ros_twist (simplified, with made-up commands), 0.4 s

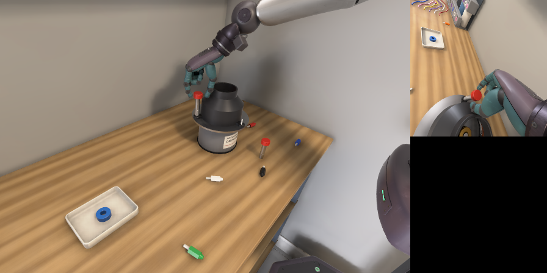R 656 28 194, -1 -3 -100, 79 61 -3, 21, tips 15 22 124, 15 72 126, 6 44 70, -10 41 61, -22 40 57. Base. Camera 311 544 483, 42 -70 -58, -82 -56 8

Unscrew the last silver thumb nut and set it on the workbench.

twist: {linear: {x: 0.000, y: 0.000, z: 0.001}, angular: {x: 0.00, y: -0.04, z: -1.52}}
gripper: {position: 0.021}
thumb: {thumb_x: 0.000, thumb_y: 0.000, thumb_z: 0.000}
index: {index_x: 0.000, index_y: 0.000, index_z: 0.000}
middle: {middle_x: 0.000, middle_y: -0.002, middle_z: 0.003}
ring: {ring_x: 0.000, ring_y: 0.001, ring_z: 0.003}
little: {little_x: 0.001, little_y: -0.001, little_z: 0.005}
cmd_vel: {linear: {x: 0.000, y: 0.000}, angular: {z: 0.000}}
